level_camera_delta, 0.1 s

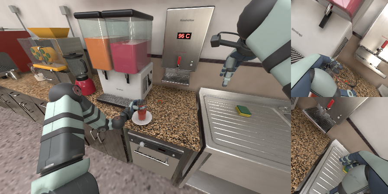R 285 148 326, 0 100 0, 51 0 86, 81, tips 13 -10 103, 18 89 104, 3 90 105, -11 90 102. L -15 403 494, 93 8 36, 36 4 -93, 50, tips 13 -7 104, 17 -70 105, 3 -70 105, -11 -71 102. Camera 544, 0 58 82, 100 0 0

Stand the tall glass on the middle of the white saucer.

R500500499500500500500 L501504500500500500485t503459489i500523496m500514497r501508499
